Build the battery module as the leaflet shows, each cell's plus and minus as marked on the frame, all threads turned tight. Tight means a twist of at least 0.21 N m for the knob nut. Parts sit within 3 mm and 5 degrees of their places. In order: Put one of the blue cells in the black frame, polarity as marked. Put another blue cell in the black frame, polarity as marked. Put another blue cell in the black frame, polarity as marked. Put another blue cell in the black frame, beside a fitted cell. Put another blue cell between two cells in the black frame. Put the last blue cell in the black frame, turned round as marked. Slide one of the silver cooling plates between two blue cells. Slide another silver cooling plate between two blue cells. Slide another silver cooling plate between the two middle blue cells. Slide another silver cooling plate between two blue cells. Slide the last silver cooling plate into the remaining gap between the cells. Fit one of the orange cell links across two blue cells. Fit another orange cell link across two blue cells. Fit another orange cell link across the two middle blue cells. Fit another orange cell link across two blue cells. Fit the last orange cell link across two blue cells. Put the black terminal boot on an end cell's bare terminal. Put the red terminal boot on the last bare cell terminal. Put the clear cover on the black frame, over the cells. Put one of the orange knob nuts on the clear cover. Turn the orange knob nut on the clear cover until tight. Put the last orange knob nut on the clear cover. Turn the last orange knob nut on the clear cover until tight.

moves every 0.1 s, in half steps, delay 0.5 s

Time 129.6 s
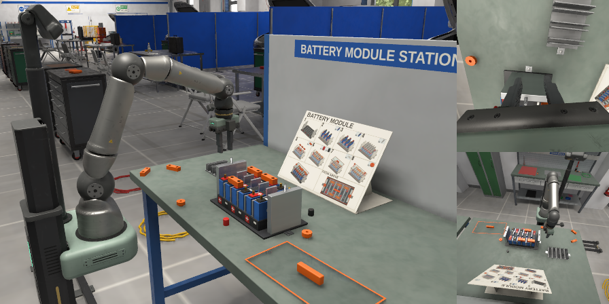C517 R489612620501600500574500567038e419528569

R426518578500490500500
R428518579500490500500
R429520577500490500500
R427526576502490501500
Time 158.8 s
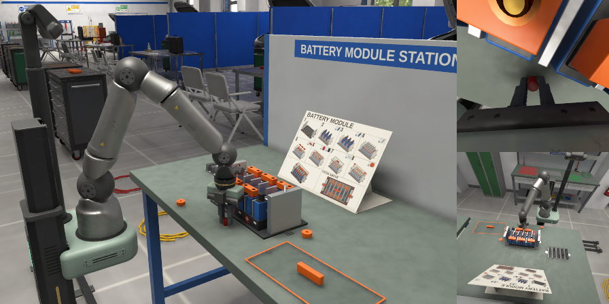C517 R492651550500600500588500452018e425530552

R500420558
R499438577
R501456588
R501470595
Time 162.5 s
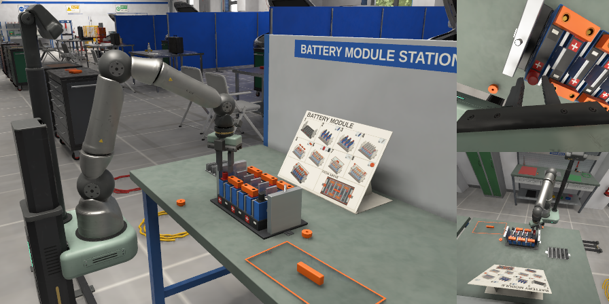C517 R491619587500600500588500452030e412526561

R542500405500550500500
R542504405500550500500
R542504405498550499500e537512474
R542504405498550499500
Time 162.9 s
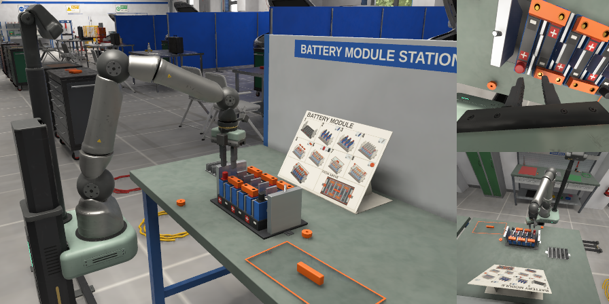C517 R495613578500600500579501438030e411525560

R543506404500550500500
R544506406500548500500
R543504404498548499500
R543504404498550499500
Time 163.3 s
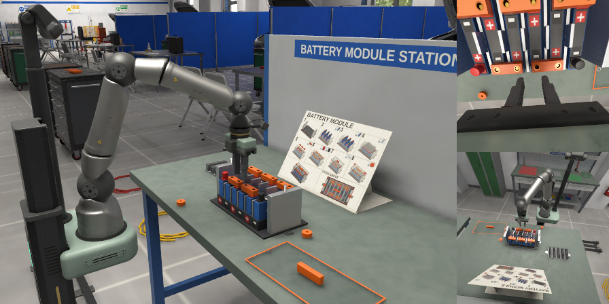C517 R505614557500600501549501413030e418527557

R544504406500550500500
R542504405500550500500
R542504405498550499500
R543506404498550499500
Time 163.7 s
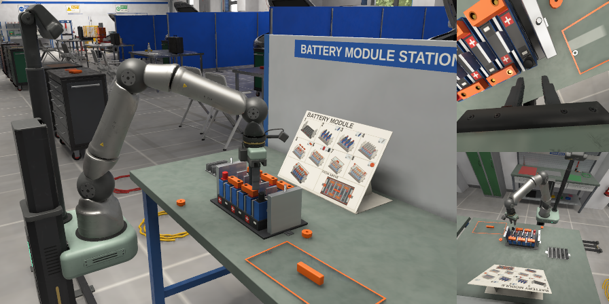C517 R515615535500600500513500401030e427531551

R545508405500548500500
R544514406500548500500
R543522411498548499500
R542536415498542499500
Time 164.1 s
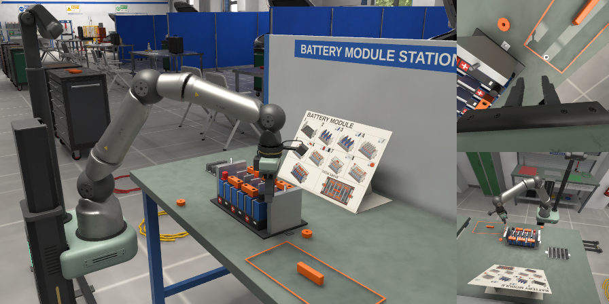C517 R524615514500600500473500404030e439538544

R541554424500536500500
R536568440501528498500
R529574457499518497500
R521564473498510499500
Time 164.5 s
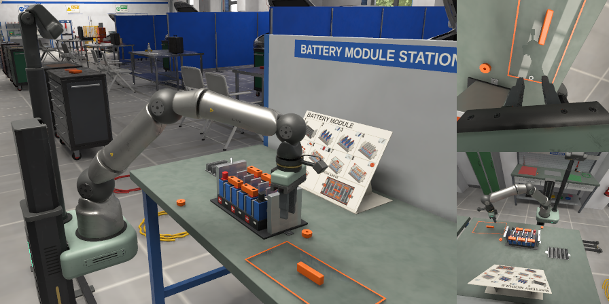C517 R534618493499600500439500421030e452551535

R513548487
R506528494
hold
hold
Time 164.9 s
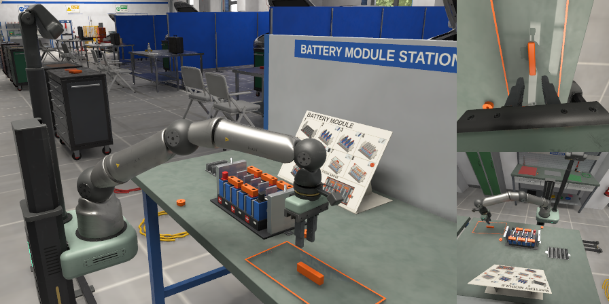C517 R542630477500600501421500439030e463570524

hold
R500500500500502500500
hold
hold
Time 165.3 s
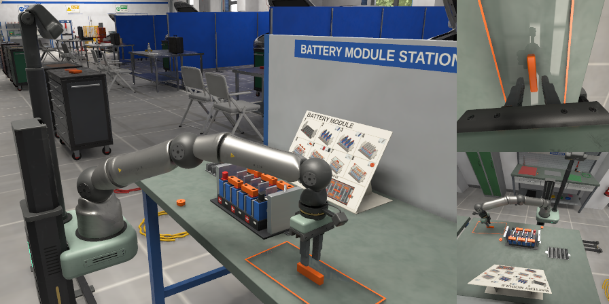C517 R545640475500600500419500441030e467579520

R500514500500500500504
R500526500
R500534500
R500536500
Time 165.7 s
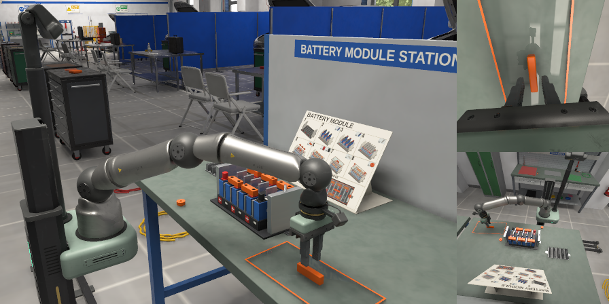C517 R545640475500600500419500441030e467579520

R500530500
R500522500
R500512500
hold
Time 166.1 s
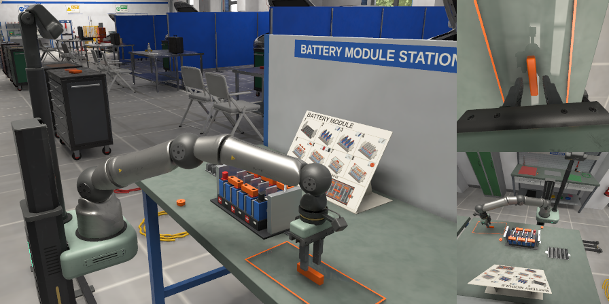C517 R545643475500600500419500442034e467579520

hold
hold
R500500500500500500466
hold
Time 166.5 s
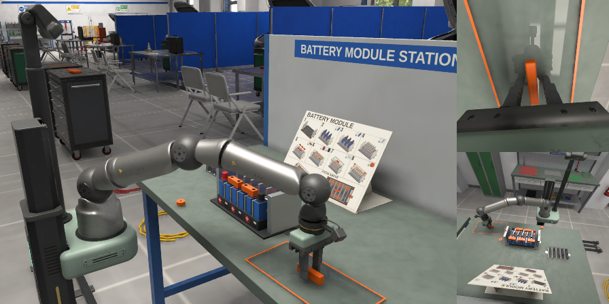C517 R545649475500600500419500442034e468581521

hold
hold
R499490502
R499474502
R495448504
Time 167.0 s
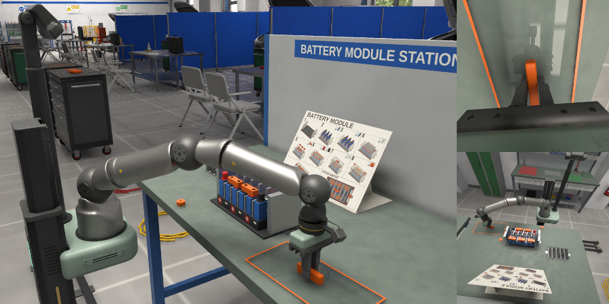C517 R545650475500600500419500441015e468581521

R489424505
R486406507
R483398508
R480398515
R478400526
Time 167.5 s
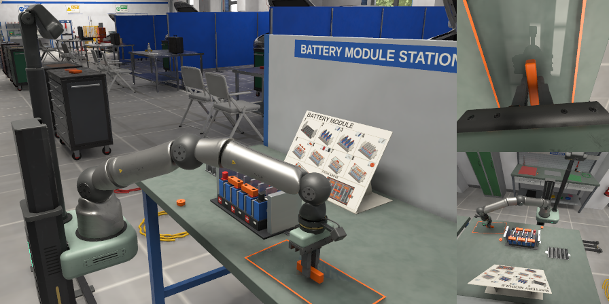C517 R545647475500600500419500441015e467580521

R479414546
R476436571500502500500
R475458591
R475478599500502500500
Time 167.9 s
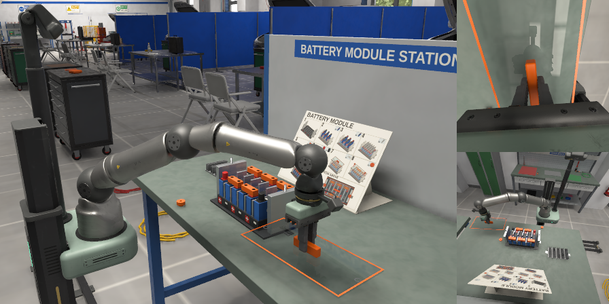C517 R542628476500600500419500441015e464572522

R475490601
R476492604500502500500
R477492603500504500500
R475492601
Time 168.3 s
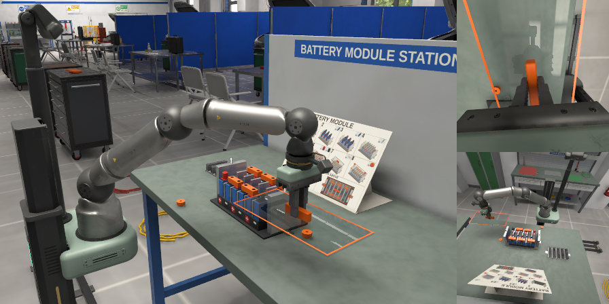C517 R537610487500600500418500442015e458559530

R475492601502502501500
R476492604
R479494604502502501500
R477492603
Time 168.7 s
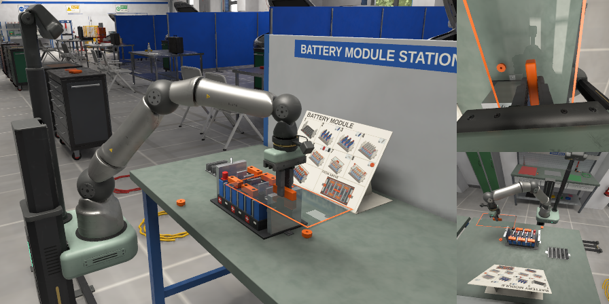C517 R531607509500600500418500443015e447544544

R475492601500502500500
R476492604500502500500
R477496598502502501500
R479502589502502501500
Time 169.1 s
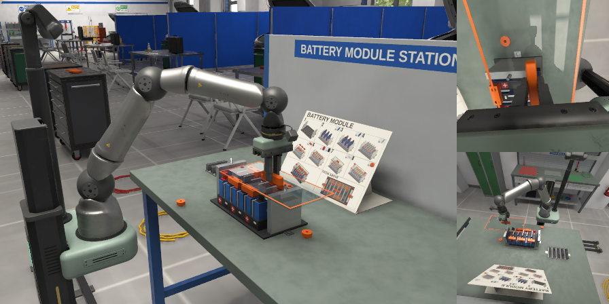C517 R526606532500600500416500445015e438537554

R484510567
R492520538500500500500
R497518515
R499508504
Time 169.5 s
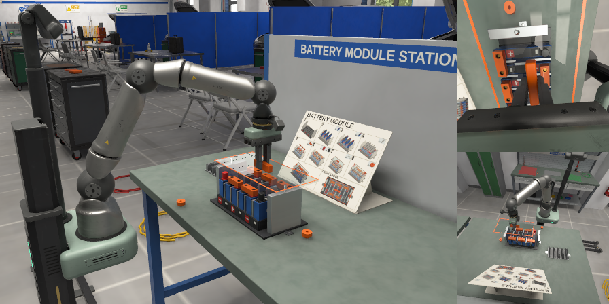C517 R521605556500600500415500447015e431533562

hold
hold
hold
R498502499
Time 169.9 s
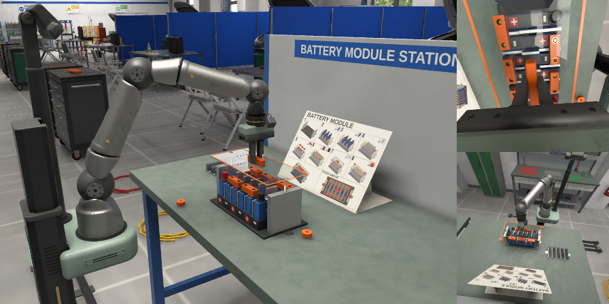C517 R517607570500600500415500448015e428532566

R498508499
R500510500
R500512500
R498516499
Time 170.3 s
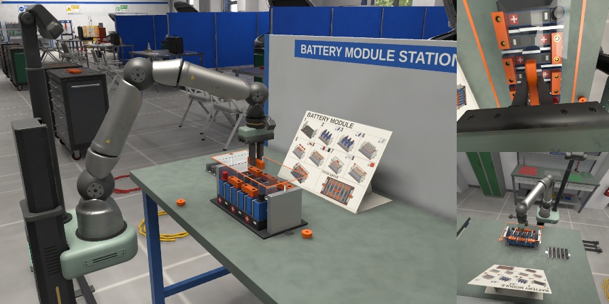C517 R517609571500600500415500448015e429532566

R500522500
R500522500
R500518500
R500508500
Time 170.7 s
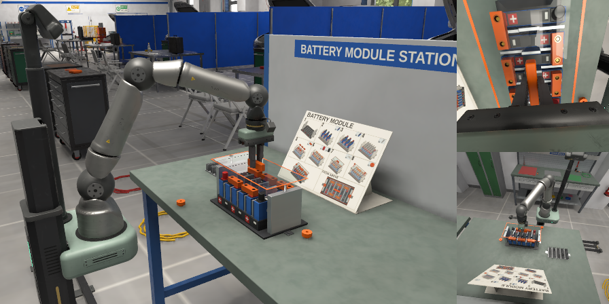C517 R517611571500600500415500448015e429532566

hold
hold
R500504500500500500531
hold
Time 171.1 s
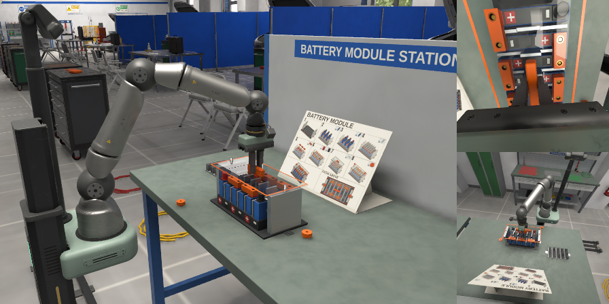C517 R517616571500600500415500448015e430533566

hold
hold
R500488500500502500500
R501470498
R514460483500506500500
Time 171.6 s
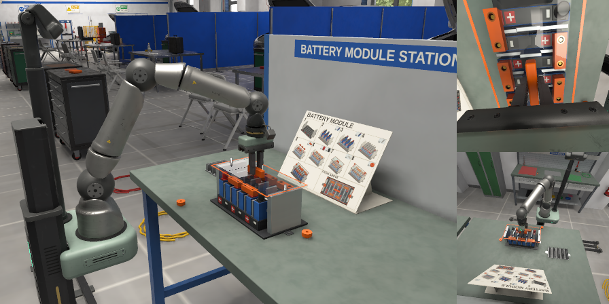C517 R517616571500600500415500448030e430533566

R532458459500514500500
R550468440500520500500
R560482429500524500500
R564494423500526500500
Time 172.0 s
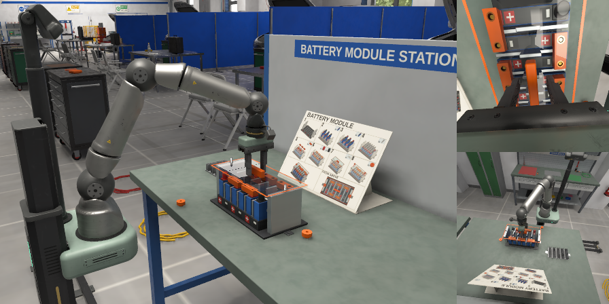C517 R517616571500600500414500448046e430533566

R565498421500526500500
R564498423500528500500
R564498423500528500500
R561506423498526499500
